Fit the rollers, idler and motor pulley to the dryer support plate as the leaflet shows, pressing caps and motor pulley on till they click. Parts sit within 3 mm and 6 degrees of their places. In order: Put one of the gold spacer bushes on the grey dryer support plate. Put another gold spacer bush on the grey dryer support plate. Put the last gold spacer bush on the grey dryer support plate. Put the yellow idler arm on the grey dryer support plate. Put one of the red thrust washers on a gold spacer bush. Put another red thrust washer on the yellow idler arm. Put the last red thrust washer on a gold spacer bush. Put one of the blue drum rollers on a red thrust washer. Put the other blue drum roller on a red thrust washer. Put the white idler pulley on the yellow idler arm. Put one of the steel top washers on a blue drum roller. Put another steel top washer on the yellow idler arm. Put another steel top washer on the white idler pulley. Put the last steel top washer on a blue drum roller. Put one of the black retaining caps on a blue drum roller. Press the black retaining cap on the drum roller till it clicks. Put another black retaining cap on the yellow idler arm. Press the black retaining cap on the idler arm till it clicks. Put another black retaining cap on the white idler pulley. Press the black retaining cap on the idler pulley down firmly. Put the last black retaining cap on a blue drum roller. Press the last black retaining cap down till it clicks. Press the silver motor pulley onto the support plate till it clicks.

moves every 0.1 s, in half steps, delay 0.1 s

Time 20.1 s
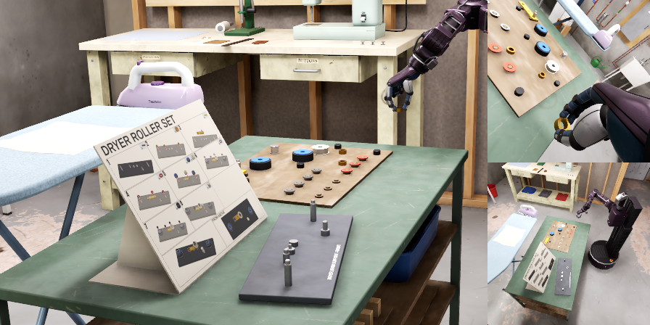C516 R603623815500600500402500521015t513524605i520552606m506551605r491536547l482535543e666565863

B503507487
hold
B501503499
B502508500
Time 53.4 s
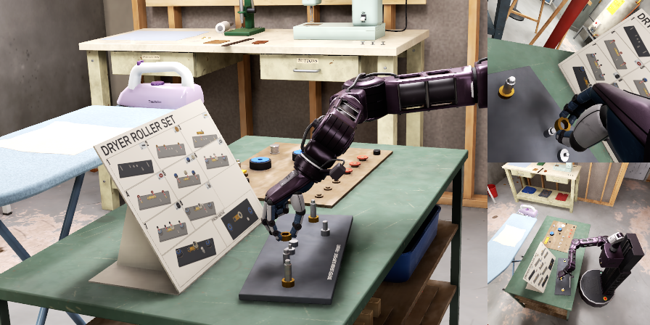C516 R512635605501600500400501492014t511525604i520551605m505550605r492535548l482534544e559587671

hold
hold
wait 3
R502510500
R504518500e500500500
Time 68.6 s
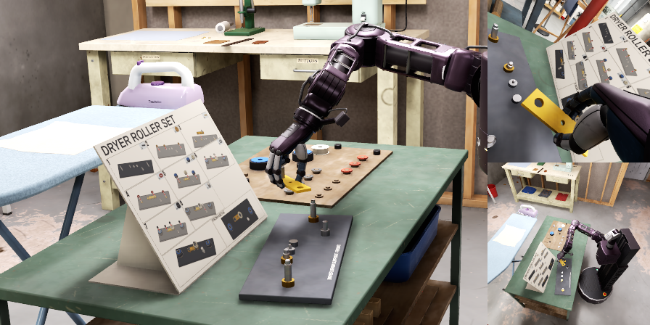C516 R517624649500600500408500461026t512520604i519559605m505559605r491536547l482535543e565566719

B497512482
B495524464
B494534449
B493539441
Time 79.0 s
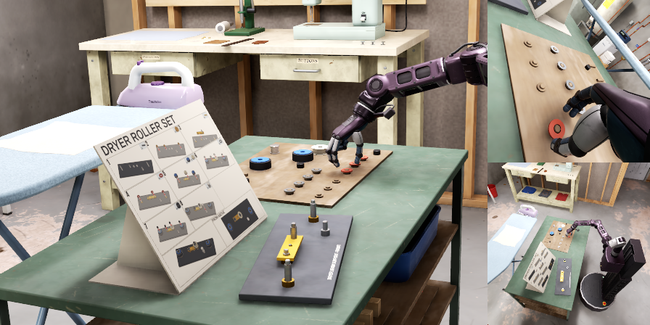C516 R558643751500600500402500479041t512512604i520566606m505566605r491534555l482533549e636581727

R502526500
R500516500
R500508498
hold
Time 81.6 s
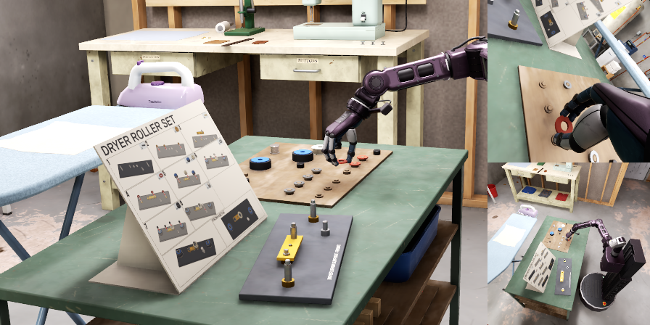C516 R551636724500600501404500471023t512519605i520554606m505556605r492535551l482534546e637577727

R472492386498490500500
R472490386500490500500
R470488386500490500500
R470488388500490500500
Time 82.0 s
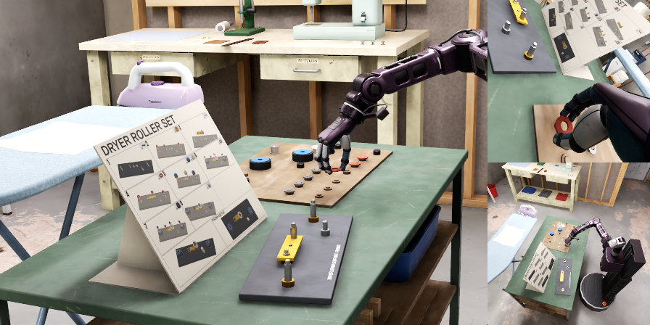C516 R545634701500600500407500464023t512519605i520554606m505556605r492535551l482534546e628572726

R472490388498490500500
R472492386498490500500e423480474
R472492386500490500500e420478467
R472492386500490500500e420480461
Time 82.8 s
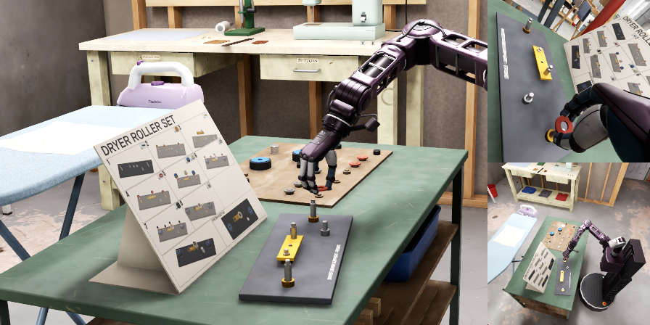C516 R532630654501600500413501451023t512519605i520554606m505556605r492535551l482534546e596565712

R472492386500490502500
R472494386500490500500
R472494388500492500500
R470494388500492502500e441498412
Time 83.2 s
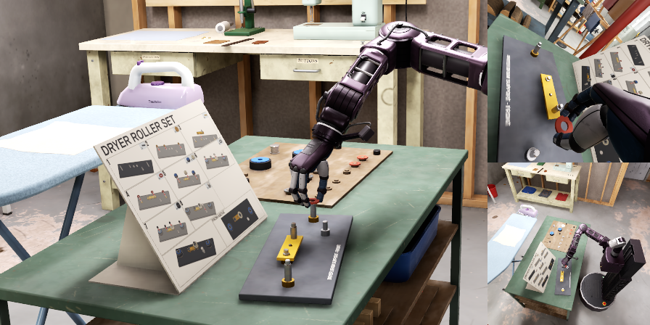C516 R526629631500600500417501445023t512519605i520554606m505556605r492535551l482534546e580564697

R470494388500490502500
R472494386500490502500
R472494388498490500500
R470496388498490502500
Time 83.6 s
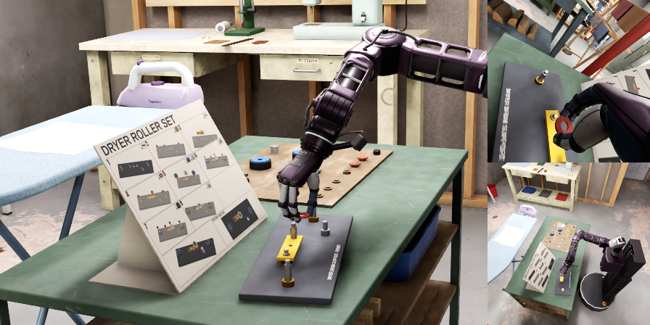C516 R520628608500600501420501439023t512519605i520554606m505556605r492535551l482534546e569564678

R472498394500490502500e471534408
R475502404500492502500e479548419
R482510427500494502500e486554437
R487518451500496502500e492554457
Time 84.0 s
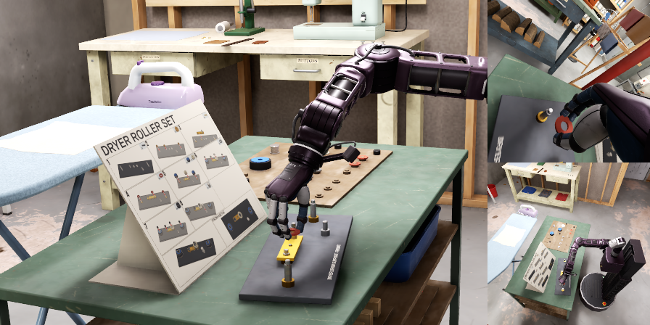C516 R514628586501600500425501434023t512519605i520554606m505556605r492535551l482534546e562571659

R493518474e497540478
R499514490e498528492
Re500514502
hold
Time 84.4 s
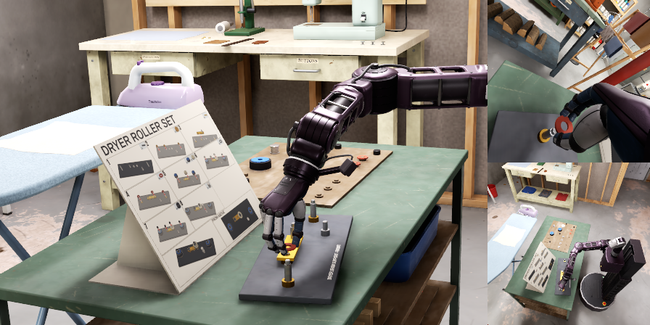C516 R512631579501600500426501433023t512519605i520554606m505556605r492535551l482534546e561580653

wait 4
R502500500
hold
R502500500
hold
hold
R500510498
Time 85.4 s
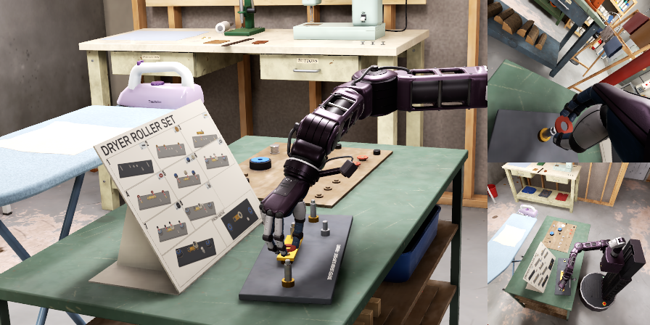C516 R512631579500600500426500433023t512519605i520554606m505556605r492535551l482534546e561581653

R500522498e502530500
R502522498t502507499m500498499e500532498
R502516500e502526502
R502514500e500522498
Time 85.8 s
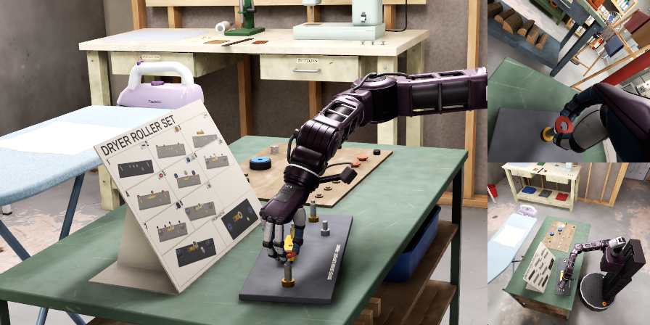C516 R512635579500600500426500433023t513519605i520554606m505556605r492535551l482534546e561585653

R500514500e502520500
R500516498e504524500
R502516498e504524500
R502520500
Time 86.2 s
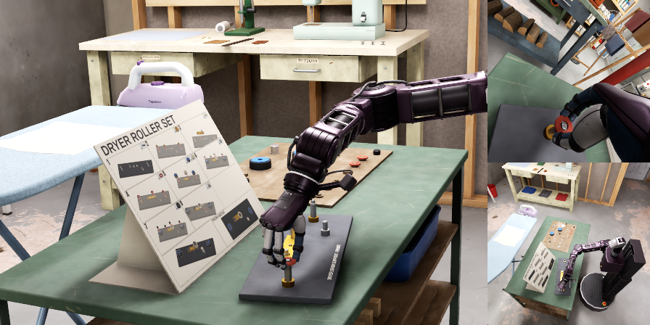C516 R512638579500600500426500433023t514520605i520555606m506556605r492535551l482534546e562589653

R502524500
R502528500
R502528498
R500520498t499507499
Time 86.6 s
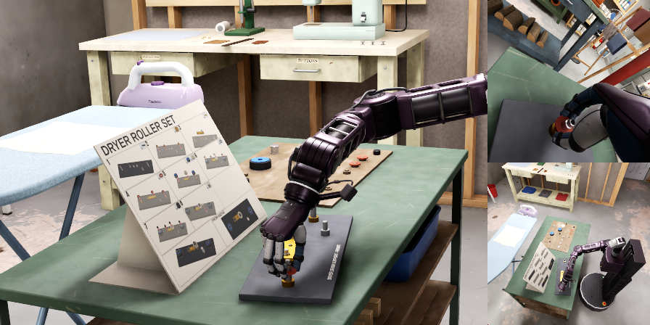C516 R512643579500600500426500433023t514520605i520554606m506556605r492535551l482534546e562593653

R500512498
hold
hold
hold
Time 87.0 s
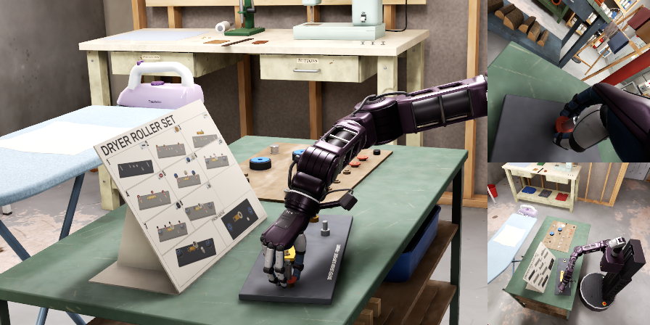C516 R512646579500600500426500433023t513520605i520554606m506556605r492535551l482534546e563595652

Rt500503499i500498499m500499500
Rt501500500i500500501m500499500
R502500500t500498500i500502500m500502500
Rt500496500i500504500m500504500
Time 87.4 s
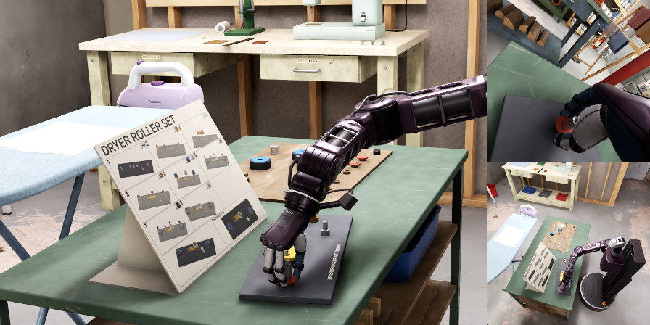C516 R512646579500600500426500433024t513519605i520555606m506556605r492535551l482534546e563595652

Rt500490500i500513499m500511500r500500501l500500501
Rt500493499i500512499m500509500r500500502l500499502
Rt500497499i500508499
Ri500502500r500500502l501499502
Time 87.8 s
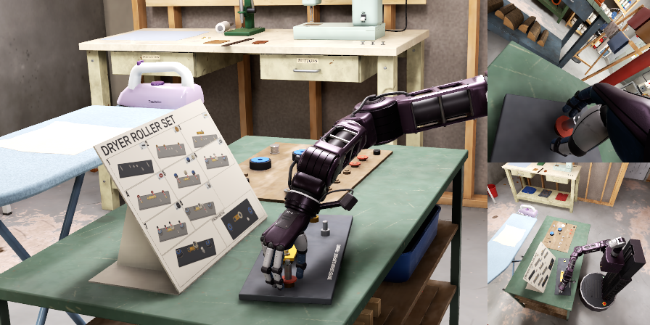C516 R512646579500600500426500433042t513511605i520566606m506566605r492535552l482533547e563595652

Ri500499500r500500502l500500501
Rl500500501
R500488500l500500501
R500468500r500499501
R504446508
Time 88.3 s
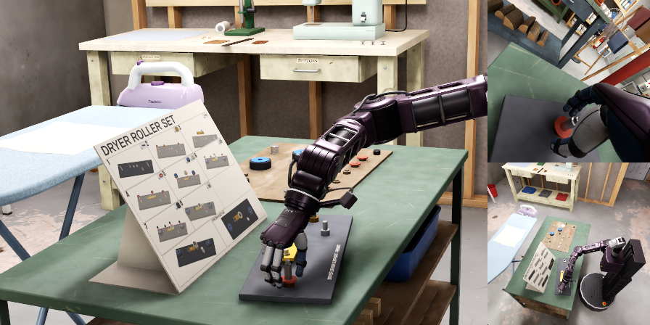C516 R512645579500600500426500433042t513512604i520566605m506567605r492535555l482533549e563595652

R507428522500502500500
R513432549500504500500e501458556
R517452581500508500500e507466581
R522474601500510500500e520482601
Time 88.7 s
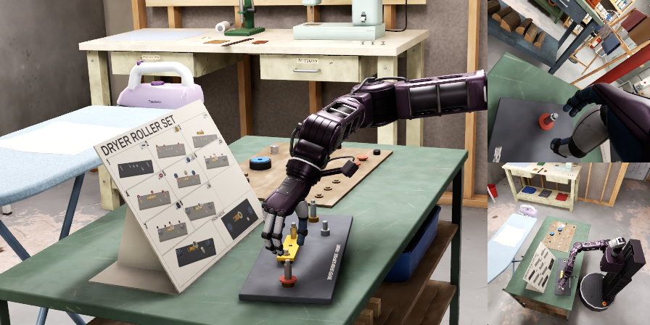C516 R513632586500600500424500435042t513512604i520566605m506567605r492534555l482533550e562588659

R526490610500512498500e528496602
R528498612500512498500e536498600
R528500614500512498500e543498597
R528500614500512500500e553498597
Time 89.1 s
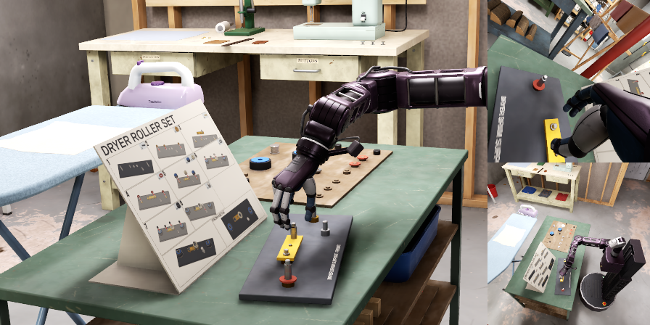C516 R518629609500600500419500441042t513512604i520566605m506567605r492534555l482533550e568585680

R528502612500512500500e557498589
R528502610502512498500
R528500610502512498500
R528500610500512498500
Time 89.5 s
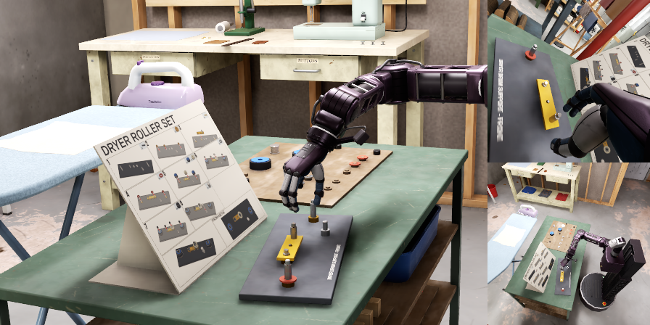C516 R524629633500600500414500449042t513512604i520566605m506567605r492534555l482533550e580585699

R530500610500512498500
R530500610500512500500
R530500608502512500500e585492557
R532502608502512498500e581488547
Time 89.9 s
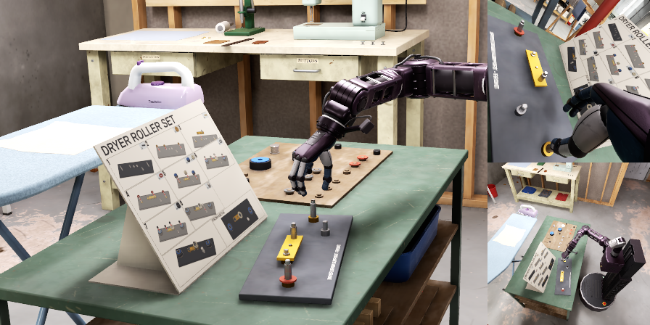C516 R530630657499600499410499456042t513512604i520566605m506567605r492534555l482533550e596585714

R532502608502512498500
R530502608500512500500
R530504608500510500500
R532506608500512500500
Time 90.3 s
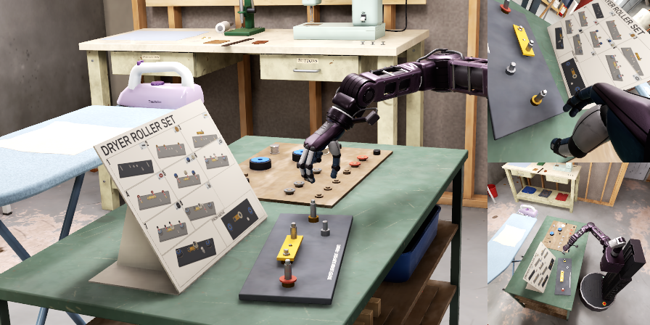C516 R537630680500600500407499464042t513512604i520566605m506567605r492534555l482533550e613584722

R534508606500512500500
R534508608502512498500
R532508608502512498500
R534508608500512500500
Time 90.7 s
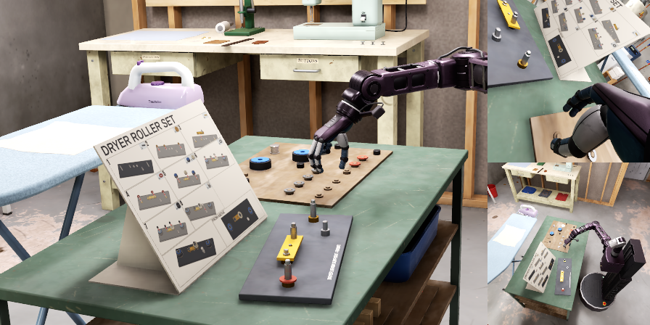C516 R543632700500600500404500471042t513512604i520566605m506567605r492534555l482533550e628584726

R534508606500512500500
R536508608502512500500
R534508606502512500500
R536508606500512500500
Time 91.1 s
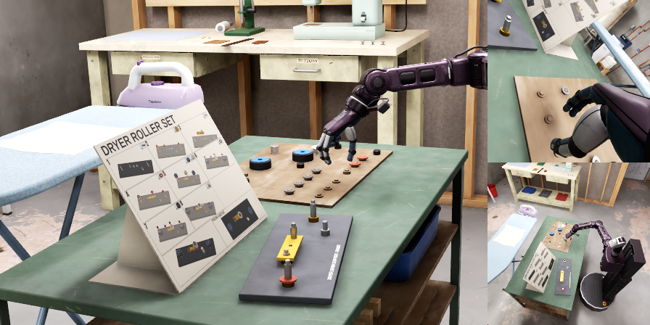C516 R551634726500600500402500480042t513512604i520566605m506567605r492534555l482533550e638584727

R536506606500512500500e516494501
R538508606502512500500
R538508606502512500500
R535516596502512498500
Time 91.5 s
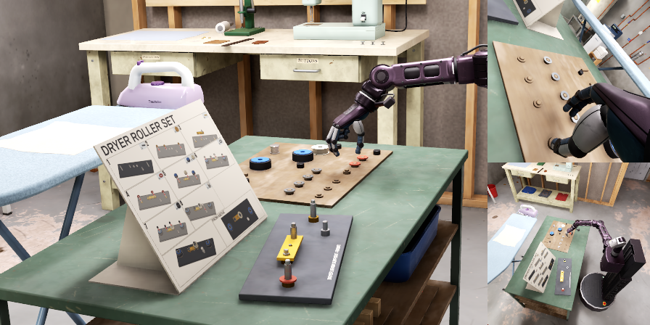C516 R559636748499600500401499489042t513512604i520566605m506567605r492534555l482533550e642583727

R529522584502510498500
R522530563502508500500
R514534537
R507528514
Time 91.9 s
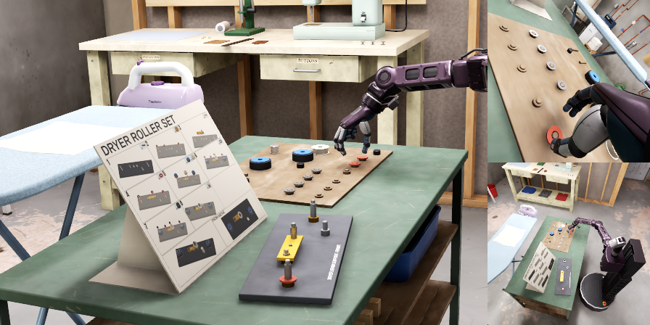C516 R565641765499600500400499495042t513512604i520566605m506567605r492534555l482533550e639586727

R502512502
R500502498
hold
hold
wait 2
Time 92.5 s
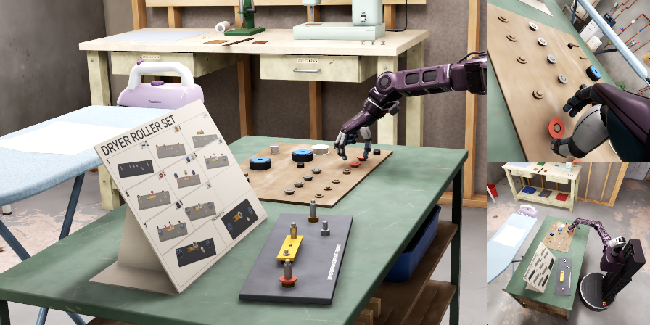C516 R565644766500600500400500496042t513512604i520566605m506567605r492534555l482533550e638587726

R498498496
hold
hold
R500498498
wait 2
R502512498
R504524498
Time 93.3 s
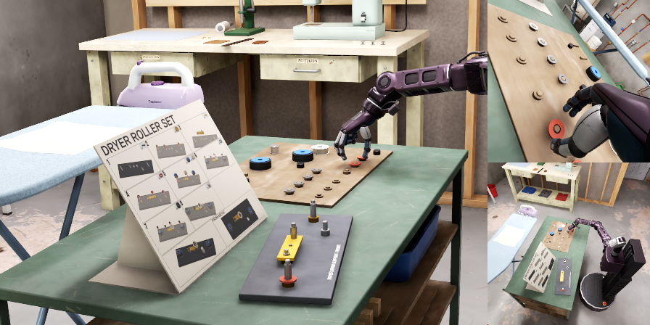C516 R565644766500600500400500496042t513512604i520566605m506567605r492534555l482533550e637587726

R504524500
R502516498
hold
hold
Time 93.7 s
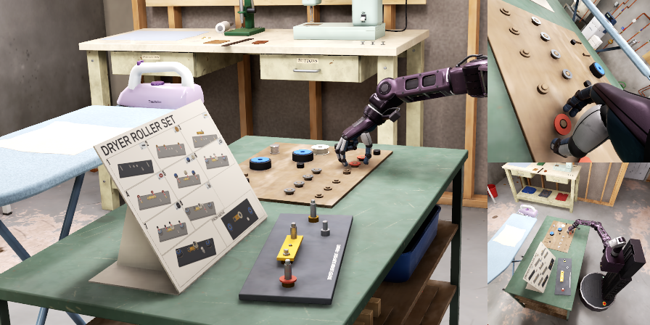C516 R566648766500600500400500496042t513512604i520566605m506567605r492534555l482533550e637589726

hold
Rt500505500i500495500m500495500
R498500498
R498500500i500495500m500495500
Rt500504500i500495500m500495500
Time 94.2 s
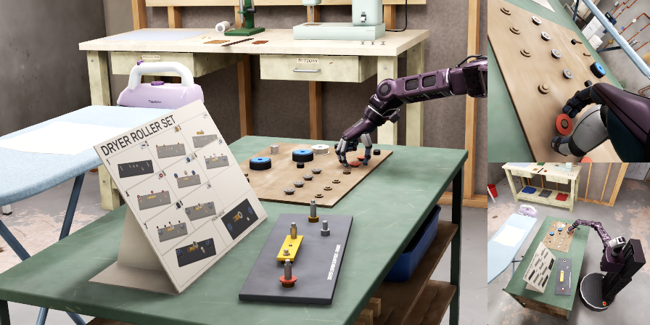C516 R566649766500600500400500496035t513515604i520563605m506563605r492534555l482533550e637589726

R500498498t500504500i500495500m500495500
Ri500495500m500495500
Rt500503500i500495500m500495500
Rt500499500i500499500m500495500
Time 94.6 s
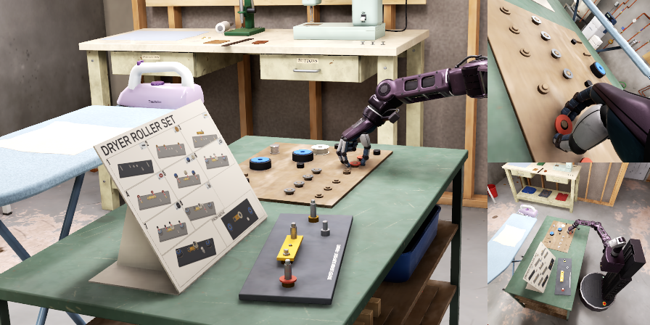C516 R565649766500600500400500495026t513519604i520557605m506557605r492534555l482533550e636589726

Rt500501500i500499500m500499500
Rt500505499i499497499m500498499r500500499
R500496498m500499499r500500498l500500498
R498480494t500506499m500497499r500500497
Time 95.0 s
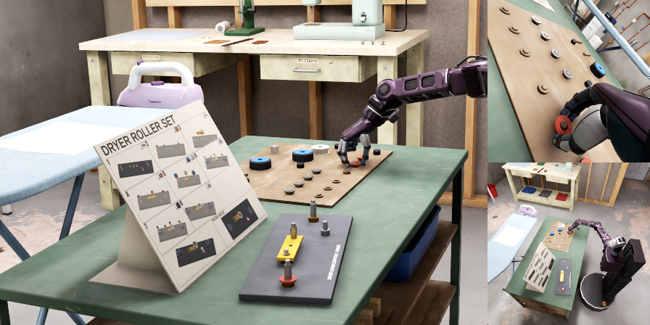C516 R565649766500600500400500495025t513518604i520556606m506556606r492534555l482533550e636589726

R495460486500502500500
R486448463r500500498l501501498
R475448440500502498500r500501498
R467460418500504500500
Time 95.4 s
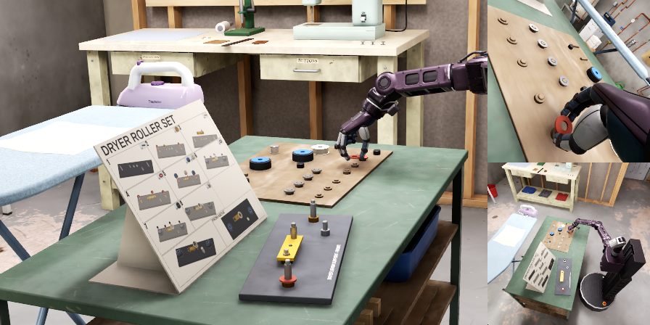C516 R564642763500600500400500496024t513519604i520556605m506555606r492534552l482533547e639586727

R459474406500506500500
R456484397498506500500e500490502
R456488393498506500500e490490501
R458490395
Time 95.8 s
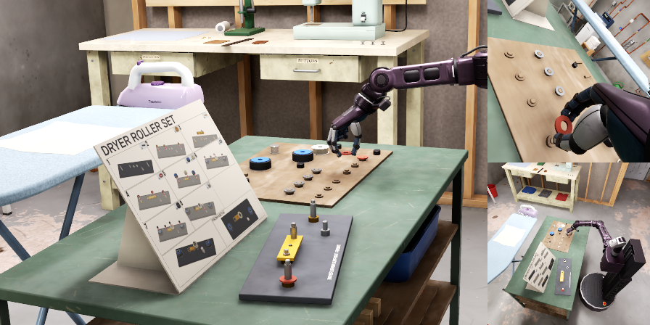C516 R556636744500600500400500500024t513519604i520556605m506555606r492534551l482534546e642584727

R460490394500504500500
R460490394498506500500
R460490394498506500500
R462490394498506500500
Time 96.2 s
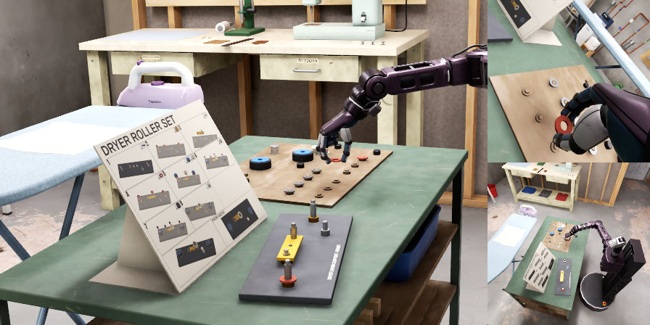C516 R547634723500600500400500504024t513519604i520556605m506555606r492534551l482534546e636583727

R462490394500506500500
R464490394500506500500e434496490
R464490392
R464488394500504500500
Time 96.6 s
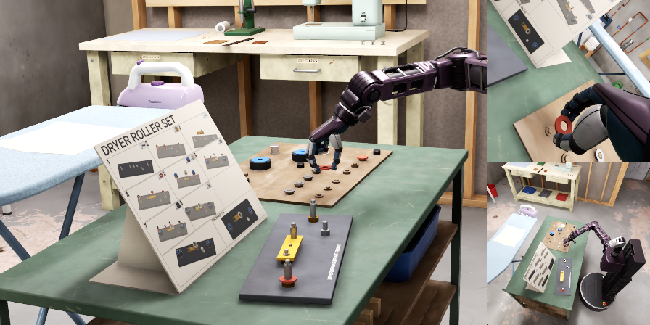C516 R539632701500600500400500508024t513519604i520556605m506555606r492534551l482534546e624584725

R464490392500506500500
R466490392500506500500
R468490392500506500500e416498461
R468490390498506502500e411476451
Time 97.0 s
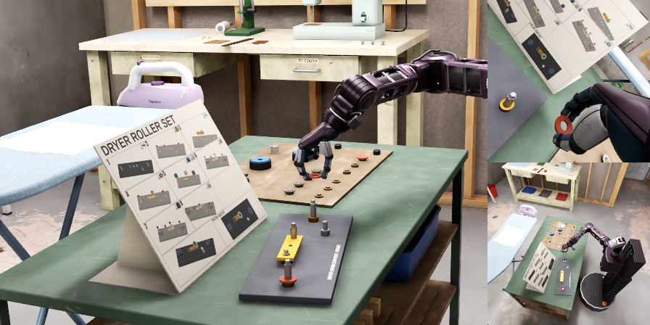C516 R531630679500600500401500512024t513519604i520556605m506555606r492534551l482534546e606584720

R470490390500506502500
R472490392500504500500
R472492390500504500500
R472494392500506500500
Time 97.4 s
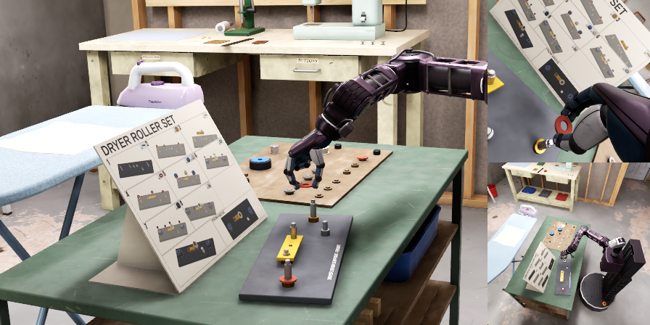C516 R525628656500600500401500516024t513519604i520556605m506555606r492534551l482534546e588581708

R474496392500506500500
R478500401500504500500
R481506415500504500500e456366401
R485514441e471360412
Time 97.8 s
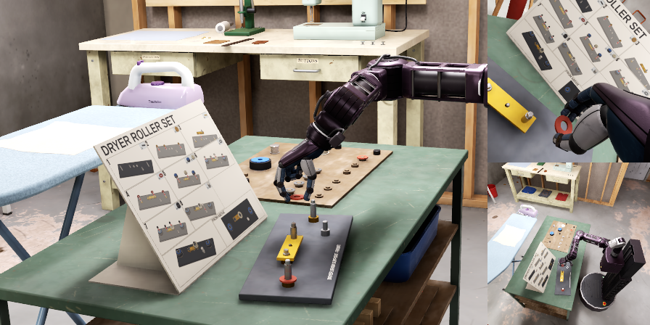C516 R519628634501600500402501519024t513519604i520556605m506555606r492534551l482534546e573581691

R490514469502504502500e485436445
R499516484
R500508498
hold
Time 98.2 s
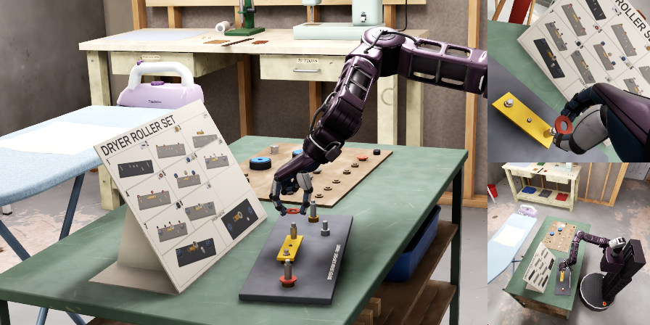C516 R516631625500600500402500521024t513519604i520556605m506555606r492534551l482534546e568564678

hold
hold
R502512498
R502522498
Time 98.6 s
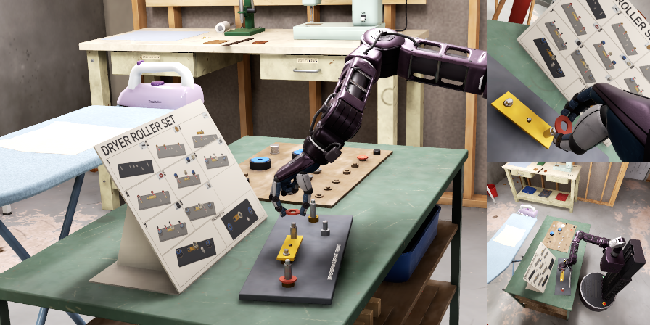C516 R516631625500600500402500521024t513519604i520556605m506555606r492534551l482534546e568565678

R502522498
R502516498
R502514498
R500514498
